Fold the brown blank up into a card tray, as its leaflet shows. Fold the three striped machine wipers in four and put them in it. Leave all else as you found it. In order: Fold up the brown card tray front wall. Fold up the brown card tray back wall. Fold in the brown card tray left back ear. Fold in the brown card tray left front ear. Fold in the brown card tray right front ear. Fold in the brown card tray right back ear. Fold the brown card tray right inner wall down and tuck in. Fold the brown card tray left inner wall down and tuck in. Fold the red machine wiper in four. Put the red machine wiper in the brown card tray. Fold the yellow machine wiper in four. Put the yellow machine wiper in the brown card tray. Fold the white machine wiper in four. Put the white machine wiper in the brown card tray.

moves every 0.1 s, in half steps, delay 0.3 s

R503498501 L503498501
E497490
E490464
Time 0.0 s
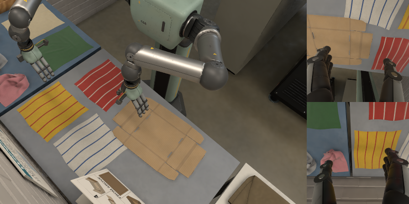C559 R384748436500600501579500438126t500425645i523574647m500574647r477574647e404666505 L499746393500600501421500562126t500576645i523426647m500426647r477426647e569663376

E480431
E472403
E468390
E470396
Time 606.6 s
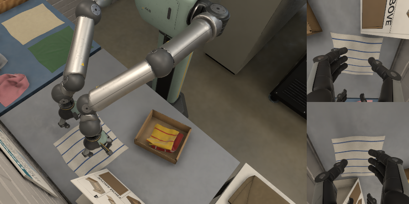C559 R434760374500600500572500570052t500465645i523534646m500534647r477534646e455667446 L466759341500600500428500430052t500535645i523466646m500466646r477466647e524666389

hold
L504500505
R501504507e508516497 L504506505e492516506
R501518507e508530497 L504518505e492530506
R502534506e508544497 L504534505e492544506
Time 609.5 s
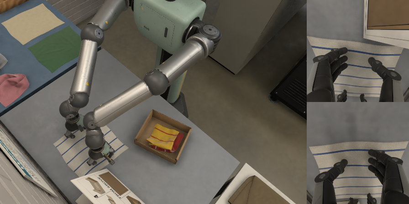C559 R434792374500600500572500570052t500465645i523534646m500534647r477534646e455697446 L466792342500600501428501430052t500535645i523466646m500466646r477466647e523696389

hold
L504496505498500501500
hold
hold
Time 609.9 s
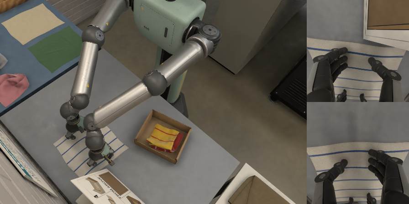C559 R434794374500600500572500570052t500465645i523534646m500534647r477534646e456700446 L466794341500600501428501430052t500535645i523466646m500466646r477466647e522699390

L504500505
R501502507 L504502505
R501504507 L504504505
R502506506 L502504503
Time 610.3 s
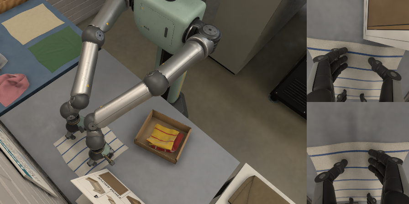C559 R434794374500600500572500570052t500465645i523534646m500534647r477534646e456700446 L466794341500600500428500430052t500535645i523466646m500466646r477466647e523698389

R502508506 L502506503
R502510506 L502506506
R501508504 L504506505
L502508503
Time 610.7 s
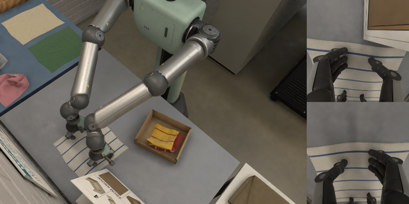C559 R434794374500600500572500570052t500465645i523534646m500534646r477534646e456700446 L466795341500600500428500430052t500535645i523466646m500466646r477466647e523699389

hold
Rt500499500
Ri500500501 Li500499500
Li500498501r500499501
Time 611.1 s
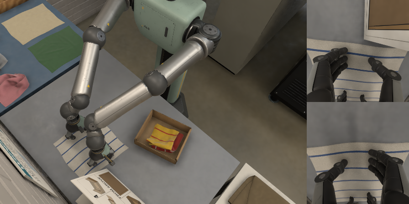C559 R434794374500600500572500570052t500465645i523534646m500534646r477534646e457701446 L466795342500600500428500430052t500535645i523467646m500466646r477467646e522700390

hold
Rt500501500i500498500m500499500r500499500 Lt500498500i500500501m500501501r500501501
Rt500505500i500495500m500495500r500495500 Lt500495500i500504500m500504500r500505500
R502506506 L502506503i500505500m500505500
Lt500495500i500505500m500505500r500505500
Rt500505500i500495500m500495500r500496500 Lt500495500i500504500m500505500r500505500
Rt500505500r500496500 Lt500495500i500504500m500505500r500505500
